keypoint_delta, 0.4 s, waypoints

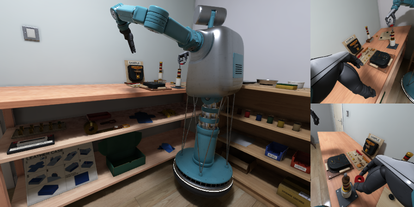R 250 -56 1405, -12 87 -49, -94 6 34, 14, tips 16 25 124, 15 64 125, 7 45 63. L -145 -105 975, 34 94 5, 13 0 -99, 81, tips 15 1 124, 21 -95 126, 5 -95 125. Base. Camera 996, 1 24 97, 100 -5 0

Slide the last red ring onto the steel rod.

R485500475487500504514498494t501514497i502486496m500500500 L500500500499500505500499496t500500500i500499500 B500500500
